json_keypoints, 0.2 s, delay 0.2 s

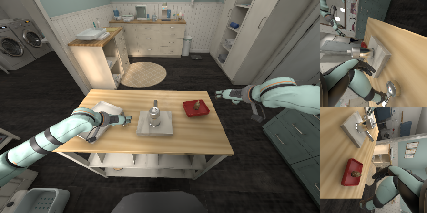R 515 -318 1001, 47 -33 -82, 57 82 0, 61, tips 13 2 104, 17 76 105, 3 76 105. L 483 194 882, 53 11 -84, -19 98 1, 59, tips 13 -4 104, 18 -75 106, 3 -75 105. Camera 152 -2 1353, 68 -1 -73, -1 -100 0
{"right": {"points": [459.4, -278.9, 1100.1, 492.0, -351.4, 1001.4, 538.7, -284.8, 1001.5], "thumb": [12.5, 2.4, 104.1], "index": [17.4, 76.4, 105.3], "middle": [3.0, 76.3, 104.8]}, "left": {"points": [419.5, 181.0, 983.3, 475.2, 232.6, 882.3, 490.3, 154.9, 881.9], "thumb": [12.6, -3.5, 104.4], "index": [17.9, -75.3, 105.6], "middle": [3.1, -75.3, 105.1]}}

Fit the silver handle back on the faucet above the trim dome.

{"right": {"points": [460.2, -277.1, 1099.8, 492.8, -349.7, 1001.2, 539.7, -282.8, 1001.2], "thumb": [12.1, 2.1, 104.1], "index": [17.3, 76.2, 105.4], "middle": [2.9, 76.4, 104.8]}, "left": {"points": [419.4, 181.0, 983.3, 475.1, 232.8, 882.3, 490.2, 154.7, 881.9], "thumb": [12.7, -4.1, 104.4], "index": [17.9, -75.5, 105.6], "middle": [3.2, -75.4, 105.1]}}
